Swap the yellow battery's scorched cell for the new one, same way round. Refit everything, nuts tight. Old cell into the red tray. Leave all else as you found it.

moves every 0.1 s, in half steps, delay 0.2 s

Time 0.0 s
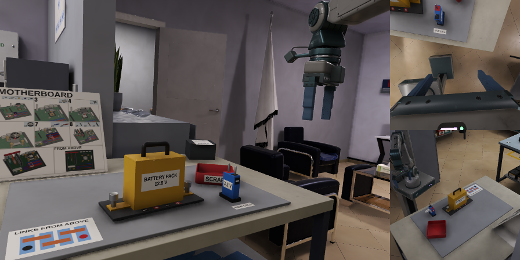C507 R574508409500600500571500571110e582455321

hold
B505500495
B517500482
B533499464
R498502506 B548498447
B556497439
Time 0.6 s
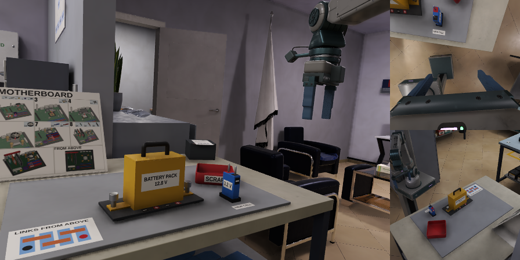C507 R576508416500600500575500566110e579455326

B558497439
B552497445
R501500498 B541498457
B525499474
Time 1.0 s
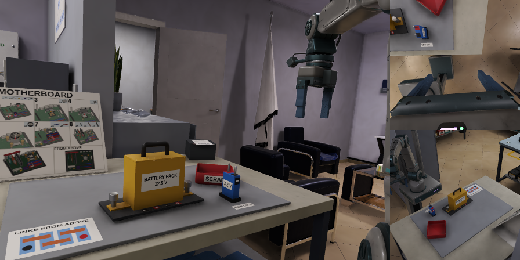C507 R583509434500600500585500553110e571455345

hold
R499498494
hold
hold
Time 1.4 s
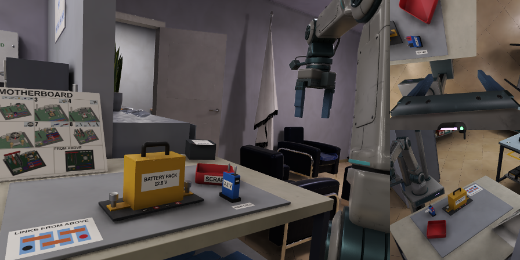C507 R584508437500600500587500550110e570455350

hold
hold
hold
hold
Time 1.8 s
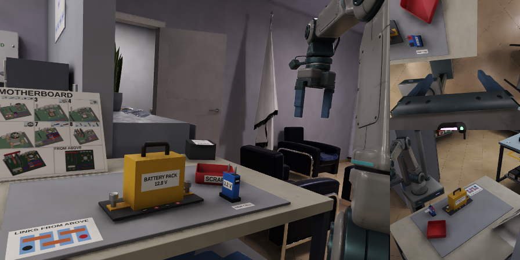C507 R584509437500600500586500550110e569455350

R493504500500506500460
R484508499498512499460
R466516497497522498460
R453522498497530498461
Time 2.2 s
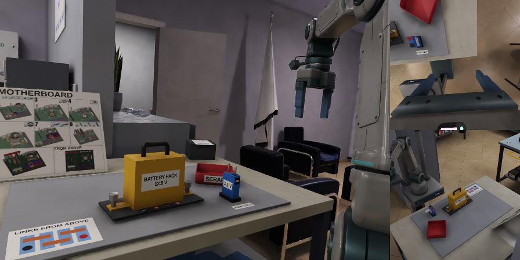C507 R582510437500600499589500545070e569455350

R446526498494536498500
R445528496494538498500
R443530495494538498500
R443530495496538499500
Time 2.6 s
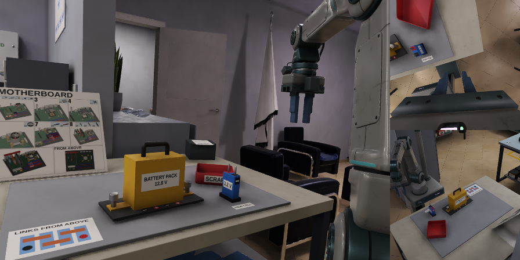C507 R571515436501600495598500521032e567455350

R443528495494538501500
R443528495494538501500
R442528497493538500500
R440528496494538501500
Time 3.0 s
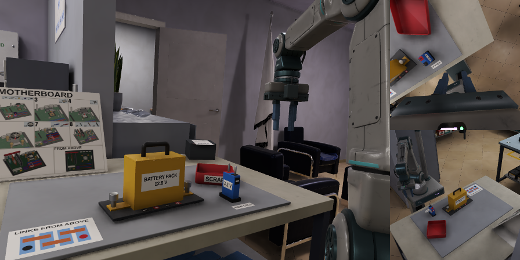C507 R559521435500600491600500494032e565455352

R440528496494538501500
R441528494493538503500
R442528497493538503500
R443528498495540504500
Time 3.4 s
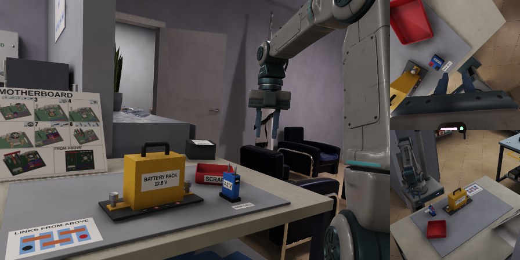C507 R547527434496599487595500468032e564456355

R442528497495540504500
R440528496495538504500
R441530499495538504500
R441530499495538504500
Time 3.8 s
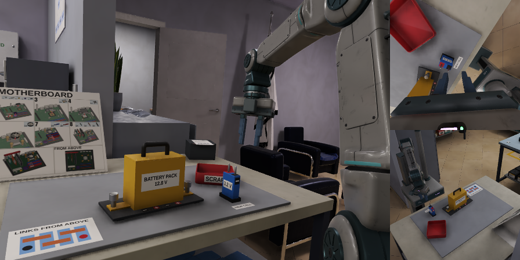C507 R536532434491598485584500446032e562457358

R442528497497538505500
R440530496497538505500
R439532498497538505500
R441532499497538505500
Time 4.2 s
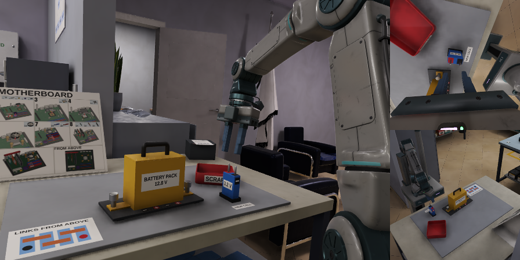C507 R524538433484598486566500425032e560458360

R442532500498538506500
R441534499498538506500
R440536500498538506500
R441538501498538506500
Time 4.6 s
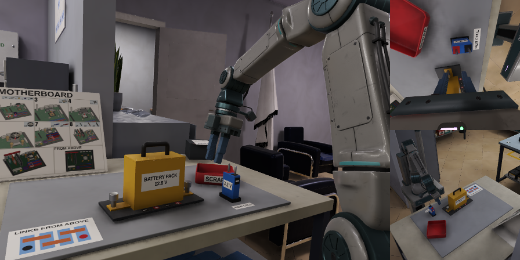C507 R512545433477597489544500410032e558459362

R444536501498538506500
R450532500498534506500
R461524500499526504500
R474516499501516503500
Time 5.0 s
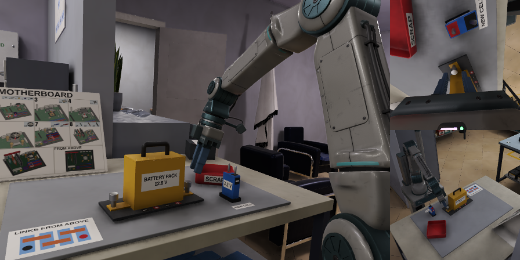C507 R500553433471596494519500402032e555460365

R488506499501508503500
hold
hold
R500500500
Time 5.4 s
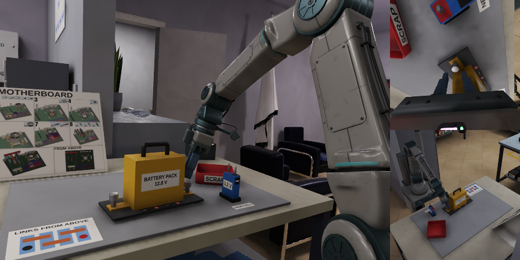C507 R497555433469595496511500401032e554460365

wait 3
R503508499e507502504
R504518498e506504509
R504528501e504504512
R502532501
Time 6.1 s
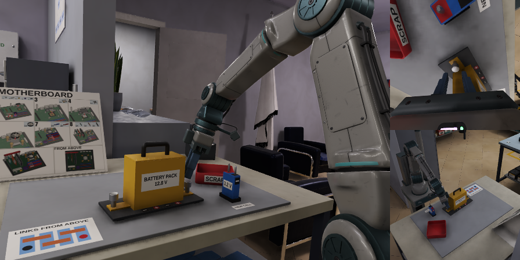C507 R497556433469595497511500401032e554460366

R500530500
R501524498
R501514498
hold
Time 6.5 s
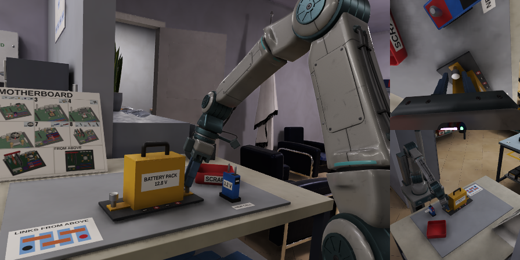C507 R497562433469595496511500401032e554461369

hold
R500498500500502500493
hold
hold
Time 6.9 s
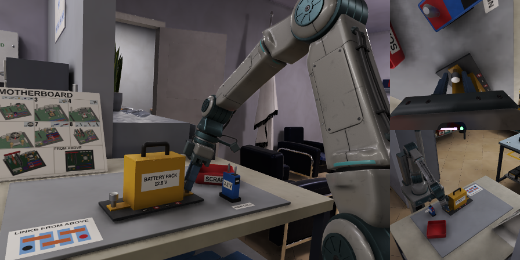C507 R497563432469595496511500401032e554462369

R500500500500500500493
hold
R501500503501500498493
hold
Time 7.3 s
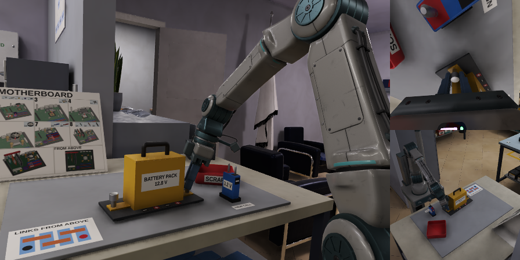C507 R497563432469595497511500401020e554462369

hold
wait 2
R501500503500490500500
R499500502500480500500
R499500502500470500500
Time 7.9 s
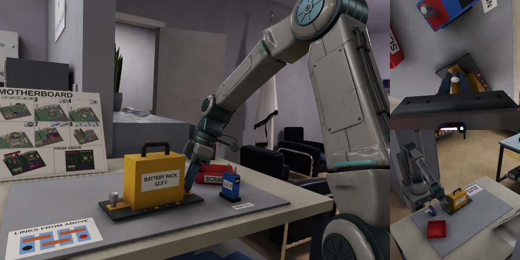C507 R497563432469595496511500401020e554462369

R500500500500466500500
R500500500500462500500
R502500501500460500500
R502500501500460500500
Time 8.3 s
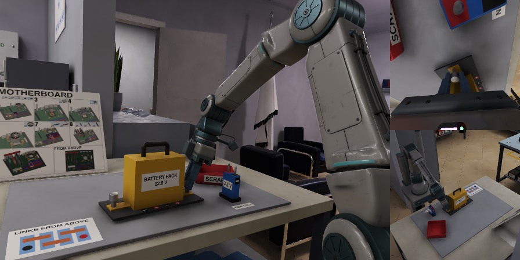C507 R497563432471595490532500405020e554463373

R500500500500462500500
R500500500500468500500
R502500501500474500500
hold
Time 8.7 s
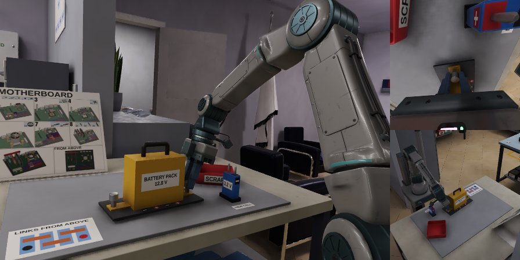C507 R497563432475595483556500417020e554466377

R501500503500494500500
hold
hold
R501500503500500500510
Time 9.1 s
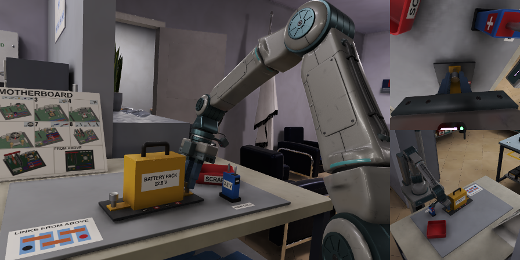C507 R498563432476595480563500423020e554466378

R501500503500500500503
R501500498
R503500495
R499500490
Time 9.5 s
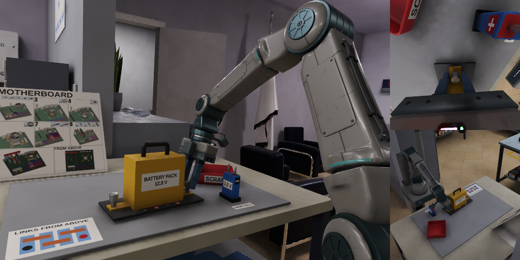C507 R498563432476595480564500423023e554466378

R490500486
R485500487
R484500494
R499500509
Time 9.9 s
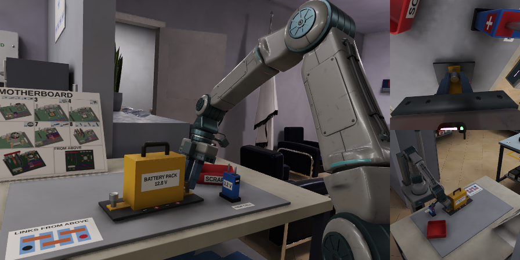C507 R496563431476595481563500423023e554466377

R519500522e513508513
R528500523
R523502513
R504502493
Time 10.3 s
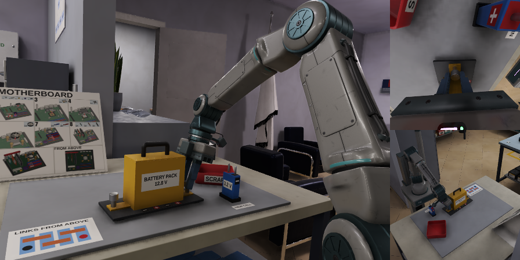C507 R498563432476595480564499423023e555467379

R482500476
R472498477
R478498490
R497498508
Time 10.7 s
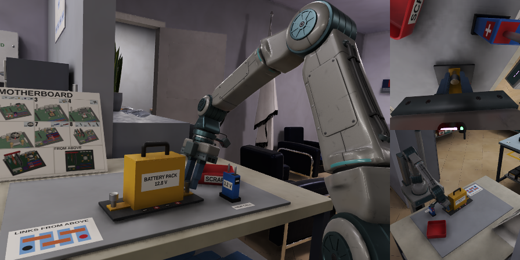C507 R497563431476595481563500423023e555466377

R519500522
R526500522
R521502512
R504502493
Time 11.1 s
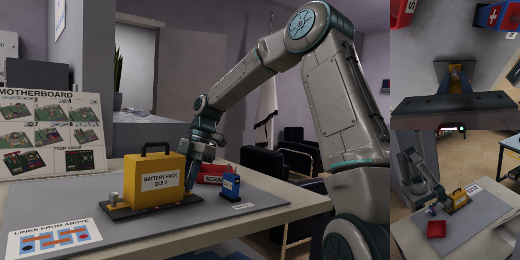C507 R498563433476595480564499423023e555467379

R483500479
R472498477
R477498487
R496498507500500500500
